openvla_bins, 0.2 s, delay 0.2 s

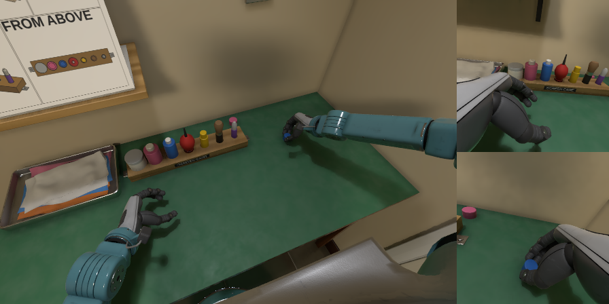R 213 -60 778, -38 51 77, 10 -81 58, 18, tips 15 30 124, 21 61 125, 4 64 125. L -165 138 564, 58 3 82, 63 62 -47, 52, tips 15 -14 124, 21 -81 126, 4 -80 125. Base. Head -20 53. Camera 1366, 0 -61 -80

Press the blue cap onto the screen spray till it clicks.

127 125 121 127 128 126 9 128 128 128 128 128 128 128 128 128 128 128 128 128 128 128 138 128 128 128 128 128 128 128 128 128 128 128 128 128 128
